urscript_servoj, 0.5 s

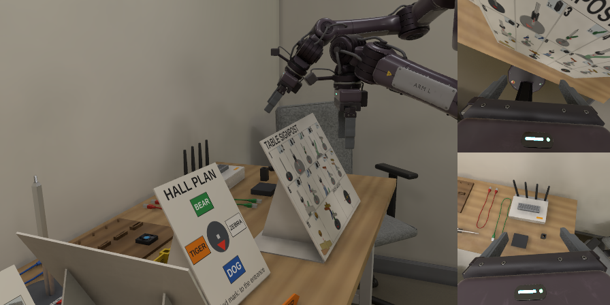R joints 11 70 -17 99 -47 -30 88, 557 -449 276, 59 -10 -80, -6 -99 8, 110. L joints 8 -6 -44 103 2 -113 42, 371 -60 246, 0 0 -100, 0 -100 0, 110. Torso joints 924. Base. Camera 534 1053 484, 10 -97 -24, -99 -10 -3
servoj([0.1837, 1.2234, -0.3042, 1.7204, -0.8236, -0.5164, 1.5292]) # right
rq_move(0) # right
servoj([0.1355, -0.1088, -0.7658, 1.8036, 0.0397, -1.9756, 0.7353]) # left
rq_move(0) # left
set_torso([0.924])
set_base([0.000, 0.000, 0.0000])

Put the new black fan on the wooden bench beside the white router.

servoj([0.3104, 0.8396, -0.2588, 1.6480, -0.7336, -0.9076, 1.3346]) # right
servoj([0.1347, -0.1081, -0.7673, 1.8027, 0.0399, -1.9736, 0.7365]) # left
set_torso([0.925])
set_base([0.000, 0.000, 0.0001])
